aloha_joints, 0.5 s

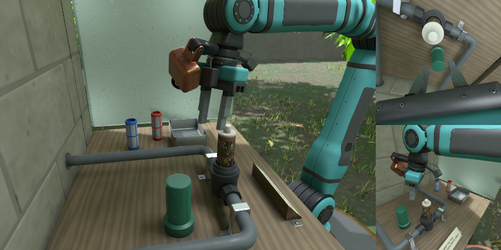R joints -6 -20 111 4 79 -19, 484 60 247, 18 8 -98, -42 91 0, 41. Camera 718 520 452, -33 -86 -38, -93 36 0
[-0.107, -0.356, 1.929, 0.064, 1.378, -0.333, 0.38]

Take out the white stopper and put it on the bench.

[-0.104, -0.497, 2.049, 0.005, 1.302, -0.008, 0.38]
